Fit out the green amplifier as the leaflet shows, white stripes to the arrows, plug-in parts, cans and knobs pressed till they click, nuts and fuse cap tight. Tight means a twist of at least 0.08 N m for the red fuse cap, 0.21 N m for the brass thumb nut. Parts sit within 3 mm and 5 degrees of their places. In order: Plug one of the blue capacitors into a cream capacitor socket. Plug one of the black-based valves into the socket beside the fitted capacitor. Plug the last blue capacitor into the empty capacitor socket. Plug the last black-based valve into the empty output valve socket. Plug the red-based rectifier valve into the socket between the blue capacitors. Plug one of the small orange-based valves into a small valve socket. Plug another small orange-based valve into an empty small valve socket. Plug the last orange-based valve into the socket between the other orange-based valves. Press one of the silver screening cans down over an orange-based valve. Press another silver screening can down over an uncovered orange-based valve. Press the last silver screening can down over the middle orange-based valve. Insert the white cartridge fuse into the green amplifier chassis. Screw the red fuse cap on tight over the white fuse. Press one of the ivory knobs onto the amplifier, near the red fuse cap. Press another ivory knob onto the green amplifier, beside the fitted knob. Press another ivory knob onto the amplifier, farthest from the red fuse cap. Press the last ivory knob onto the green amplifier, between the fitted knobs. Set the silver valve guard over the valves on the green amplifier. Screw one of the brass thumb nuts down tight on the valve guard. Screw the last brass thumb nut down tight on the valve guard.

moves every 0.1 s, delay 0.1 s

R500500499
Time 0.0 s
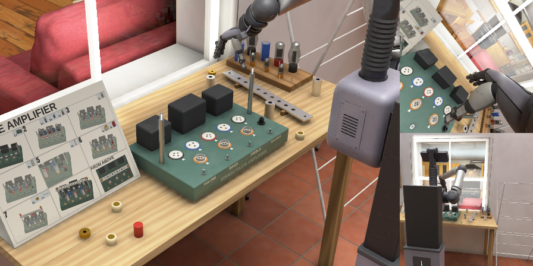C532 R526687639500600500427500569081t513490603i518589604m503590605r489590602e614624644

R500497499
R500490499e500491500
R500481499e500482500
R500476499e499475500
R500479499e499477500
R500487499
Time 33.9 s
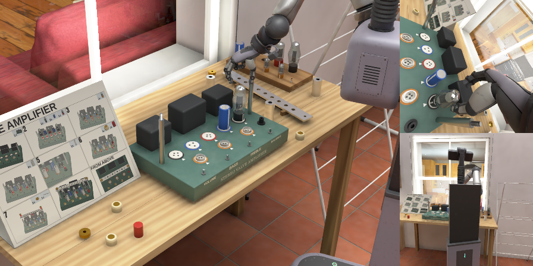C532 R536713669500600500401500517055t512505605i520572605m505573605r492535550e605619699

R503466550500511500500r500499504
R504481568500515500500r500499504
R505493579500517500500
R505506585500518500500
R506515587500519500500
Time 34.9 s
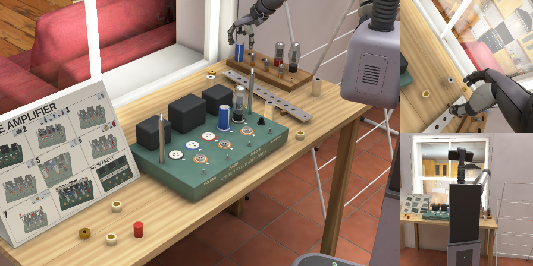C532 R541715732500600499419500559058t512504605i520574605m505574605r492534556e621627720

R506530589501520500500
R506530588501520500500
R505530588501519500500
R505529588501519500500
R505529587501518500500
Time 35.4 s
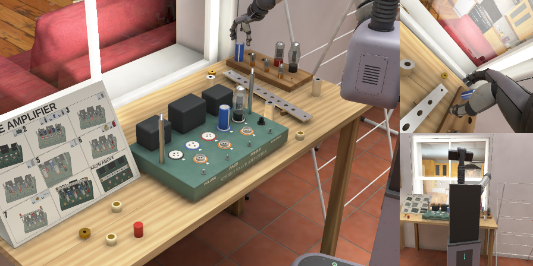C532 R543727764500600499436501577058t512504605i520574605m505574605r492534556e617637727

R505527578501517500500
R505525566501515500500
R503518546501511501500
R501511528
R500505513501503501500
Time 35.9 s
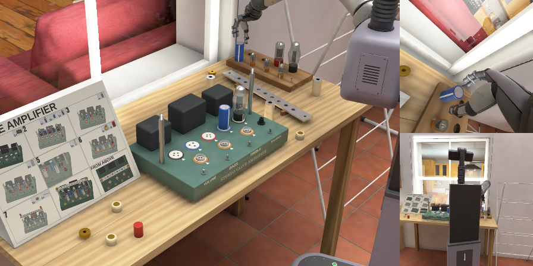C532 R545738794501600499454501589058t512504605i520574605m505574605r492534556e610657735

hold
hold
hold
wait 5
R500498498
hold
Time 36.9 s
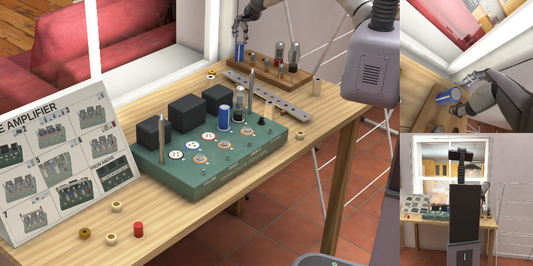C532 R545738795500600500455500589058t512504605i520574605m505574605r492534556e610659735

R500498498
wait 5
R499505499t500505500i500496500m500495500
R499513499
R499521499i500496500m500495500
R499525499t500504500i500495500m500495500
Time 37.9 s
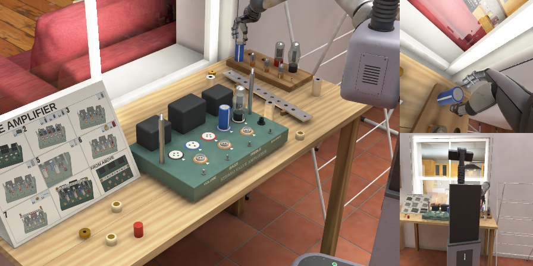C532 R545742795500600500455500589050t512508605i520570605m505570605r492534556e608661735

R500523499t500504500i500495500m500495500
R500517499t500504500i500495500m500495500
Rt500504500i500495500m500495500
Rt500504500i500494500m500495500
Rt500504500i500494500m500494500
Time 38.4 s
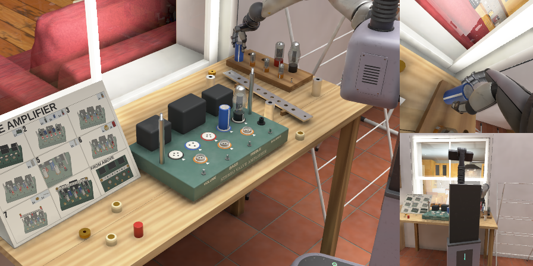C532 R544748795500600500455500589036t512514605i520562606m505562606r492534556e606665735

Rt500504500i500494500m500494500
Rt500504500i500494500m500497500
Rt500499500i500494500m500500499
Rt500505499i499498499m500497498
Rt501511498i499497498m500494498r500500498
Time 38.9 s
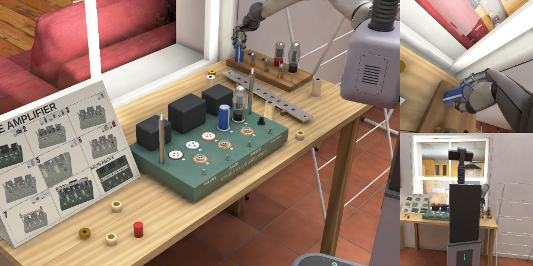C532 R544748795500600500455500589031t512514605i521556606m505559605r492534556e606665735

Rt501513498i499497499
Ri499496499r500500497
Ri499495499m500494499
Rr500500498
R500497499r500500498
R500494499t501512498i499494499m500493498r500500498
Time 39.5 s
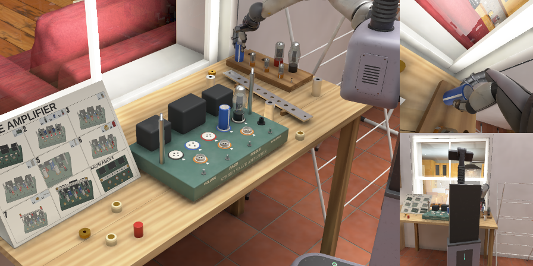C532 R544748795500600500455500589029t513516605i520557605m505558606r492534552e606665735

R500486499r500500498
R501477498r500500498
R501473498t501513497r500501498
R501476498t501514497m499493497r500501498
R501483499t501515497i499493498m499492497
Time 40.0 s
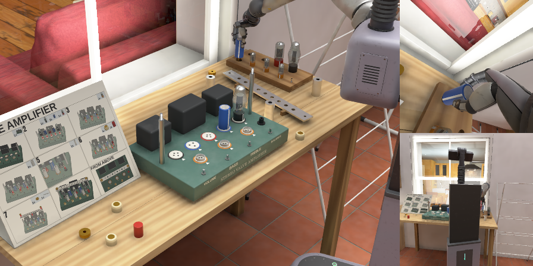C532 R544742795500600500455500589029t513516604i520557606m506558606r492535549e609661735

Rr500501499
Rr500501499
hold
hold
B499503500
B498513500
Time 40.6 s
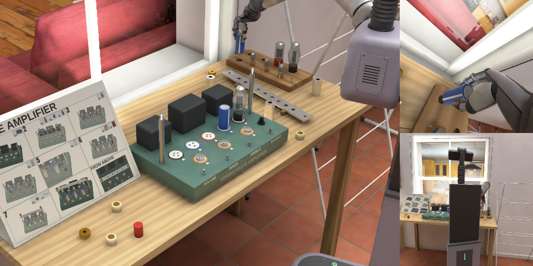C532 R544739795500600500455500589029t513516604i520557605m505558605r492536547e609660735

B496527500
B494542499
B492552499
B491559499
B490562500
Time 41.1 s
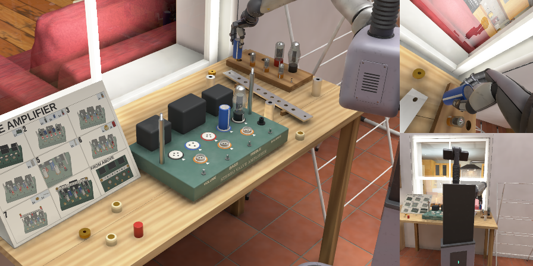C532 R541739780500600500455500589029t513516604i520557605m505558605r492536547e606659720

B491562500
Rt500515497i500494498 B492557499
B493548499
B494536500
B496522500
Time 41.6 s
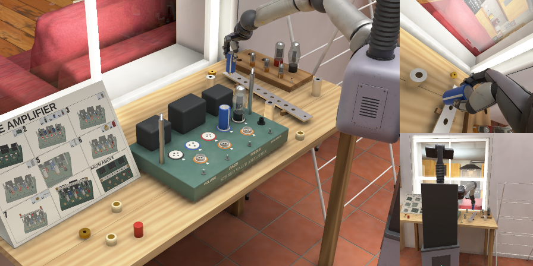C532 R533739748500600500456500590029t512516604i521556605m505558605r492536547e597660687

hold
hold
hold
hold
hold
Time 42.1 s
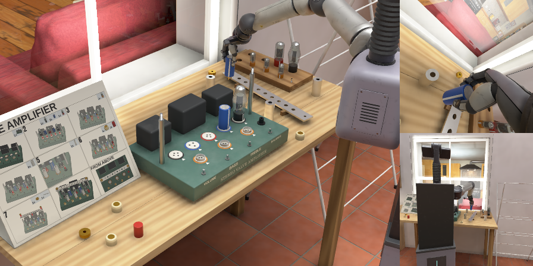C532 R532739746500600500456500590029t512516604i521556605m505558605r492536547e597660685

hold
hold
hold
R501495495
R501489488500498500500
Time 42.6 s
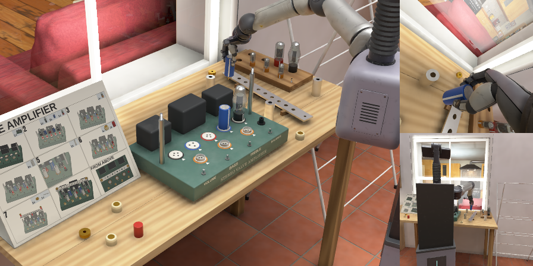C532 R532739745500600500456500590029t512516604i521556605m505558605r492536547e597660685

R500476472500495500500
R500464455500491500500
R498451434500487500500
R497446419500483500500
R495449411500481500500
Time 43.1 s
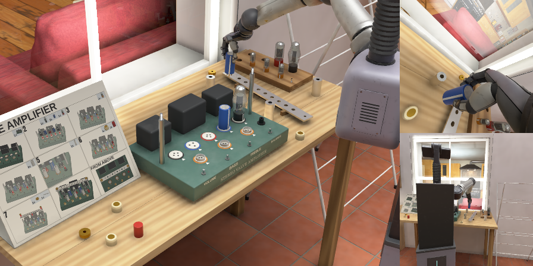C532 R532727730500600500446500584028t512516604i521556605m505558605r492536547e605644682

R493458408500480500500e521458478
R490472409500480499500
R486485410500480499500
R483493412500479499500
R479497413499479500500
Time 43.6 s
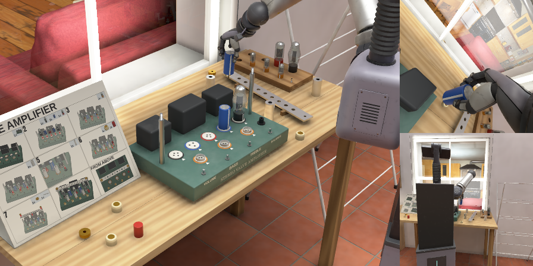C532 R527714694500600501425499567028t512516604i521556605m505558605r492536547e608630673

R477499416499479500500
R474500417499480500500
R471503420500480499500
R468507421500480500500
R465519424499480500500
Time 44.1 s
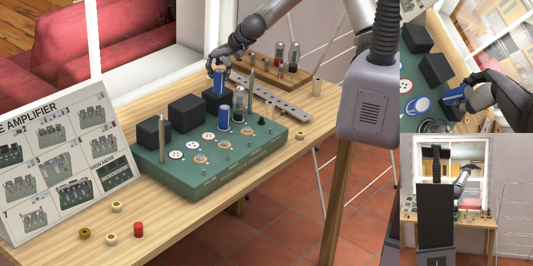C532 R517714661500600501410500543028t512516604i521556605m505558605r492536547e596627664

R464531427499480500500
R466540436499482500500
R470542446499485500500
R478534462500489501500
R486523476500493501500
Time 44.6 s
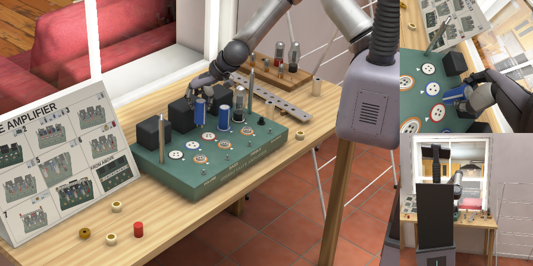C532 R504726636501600500402501521028t512516604i521556605m505558605r492536547e579633656

hold
R498504496
hold
hold
hold
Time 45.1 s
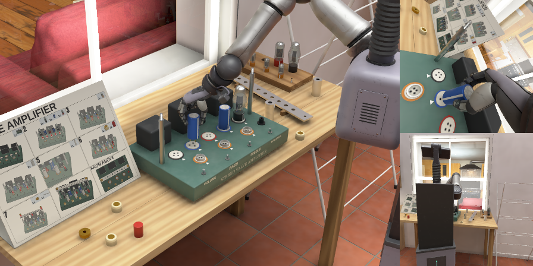C532 R500732630500600500401500514028t512516604i521556605m505558605r492536547e573638653

hold
hold
hold
hold
R501499500
Ri498495499m500491496
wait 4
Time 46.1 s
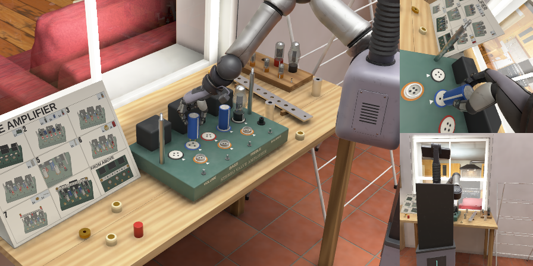C532 R500732631500600500401500514029t512516604i519557605m505558605r492536547e574638654

hold
R500501498
R499504496
R499506496
R499507496
R500507498
hold
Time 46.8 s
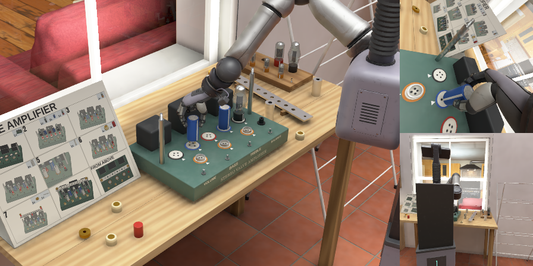C532 R500734630500600500401500515029t512516604i519557605m505558605r492536547e572640653

R501503499
R501502499
R501502499
hold
R501501499
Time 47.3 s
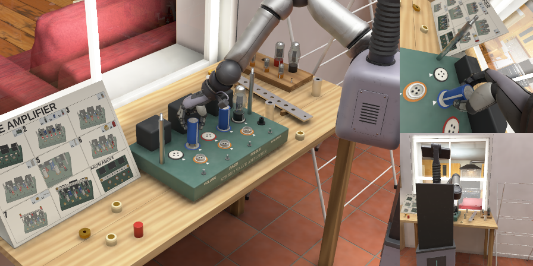C532 R500736630500600500401500514029t512516604i519557605m505558605r492536547e572641654

hold
hold
hold
R500502499t502522494i499490497m500488495
R500505498t503529491i499487496m500485494
R500507498t503530490
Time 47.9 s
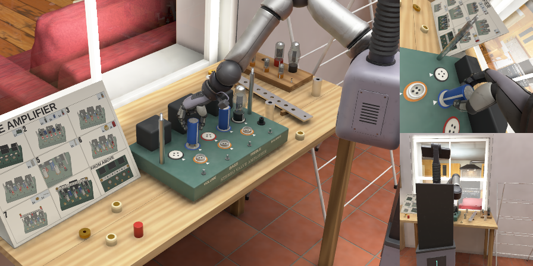C532 R500736630500600500401500514028t512516604i520556605m505558604r492536547e571641654

R500509498i498487496m499484494
R500510499
R500510499
R500509499
R500510500
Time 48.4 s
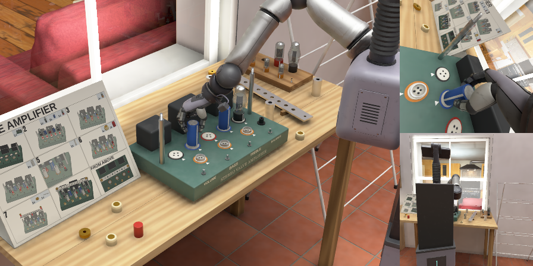C532 R500738629499600500401499514027t512517604i520556605m505558605r492536547e570643654

R500511500
hold
R500512500i498486496m500485495
hold
R500510500
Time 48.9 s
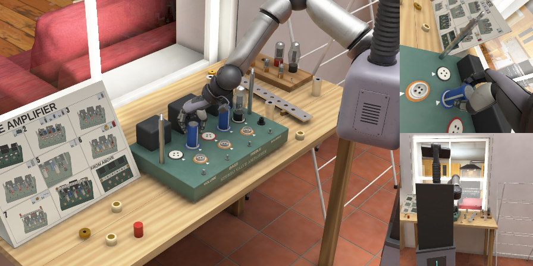C532 R500739629499600500401499514027t511517604i519556605m505558605r492536547e570644654

R501510500
R501512500
hold
hold
hold
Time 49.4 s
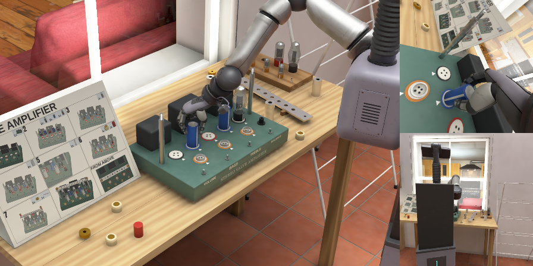C532 R500740629499600500401499514027t511517604i519556605m505558605r492536547e570644654

R500511500
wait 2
R501505500t503523494i499489497m500488497
R501499500t501508499i500496499m500496499
R501496500t500499500i500501500m500501500
R501491502500501499500t500498500i499502500m500502500
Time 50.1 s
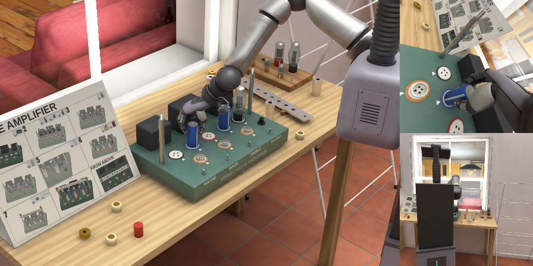C532 R500739629500600500401500514029t512516604i520556605m505558605r492536547e570644654

R502479509500503500500t500497500i499503500m500503500
R504466520500505500500t500496500i500503500m500503500
R508459539500510500500t500489500i500514500m500511500r500499504
R512461558500515500500t501490500i500518499m500513500r500498505e533475517
R516471574500520500500i500512500r500498506
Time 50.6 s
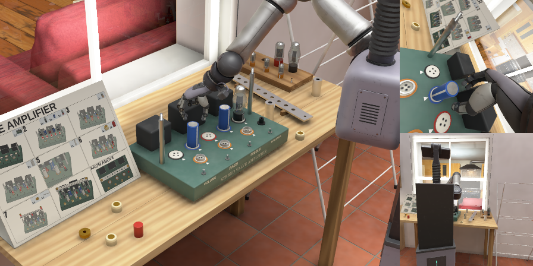C532 R502728640500600500403500524052t512506604i519571606m505570605r492535550e578634655

R520483584500523500500t501498500i500504500m501505500r500499504
R523492587500525500500r500500503
R526497587500525500500r500500502
R528498585500525500500
R531499583500525500500
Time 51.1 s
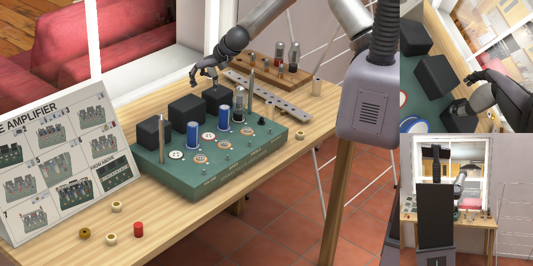C532 R510723671500600499414500552059t513504604i519575606m506575605r492534555e588633665

R533499581501525500500
R536500578501526499500
R538500575501525499500
R539499573501525499500
R542499570501525500500
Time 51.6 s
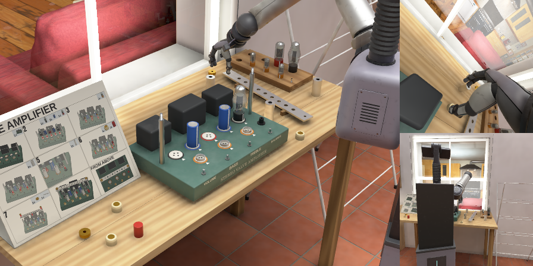C532 R526723707500600500441500581058t513504604i519575606m506575605r492534555e600636675

R544499568501525500500
R547499565500526500500
R549499564500525500500
R552499561500525500500
R554500559501525500500
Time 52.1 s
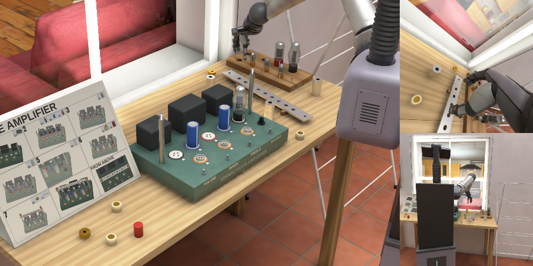C532 R543723732500600499469501595058t513504604i519575606m506575605r492534555e607639680

R557499556501525499500
R558499554501526499500
R561500551500526499500
R563502549500525500500
R565504546500525500500
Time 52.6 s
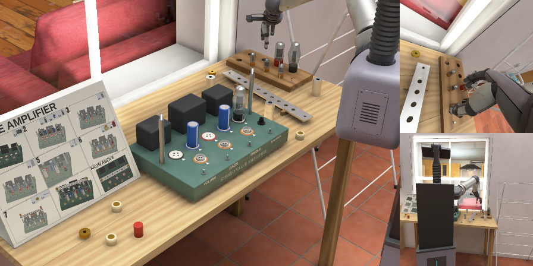C532 R566724755500600499505501600058t513504604i519575606m506575605r492534555e614645684

R566506543501524500500
R561506536501522500500
R552506529501518499500
R536504519501513499500
R522502511501508499500
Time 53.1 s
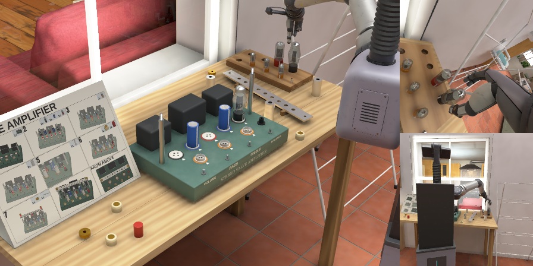C532 R592726772500600500537500593058t513504604i519575606m506575605r492534555e621655689

R510501504
hold
R501499499
R501499499500500500500
hold
hold
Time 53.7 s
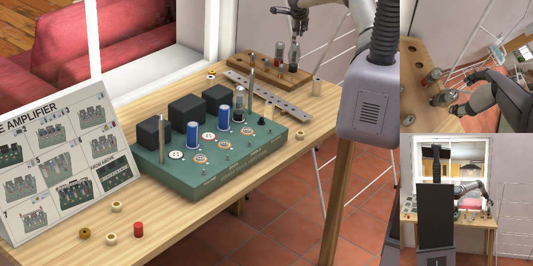C532 R595727773500600500540500592058t513504604i519575606m506575605r492534555e621656689

hold
hold
hold
R499498498
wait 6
R499506499t500505500i500496500m500495500
R498513499
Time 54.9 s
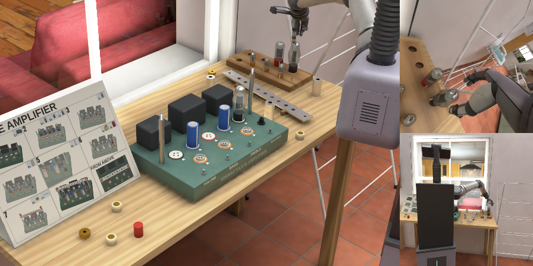C532 R595727773500600500540500592058t513504604i519575606m506575605r492534555e621656689

R498522499t500505500i501496500m500495500
R499526499t500505500i501496500m500495500
R500523499t500504500i500496500m500495500
R500516498t500504500i500495500m500495500
R500508498t500504500i500495500m500495500
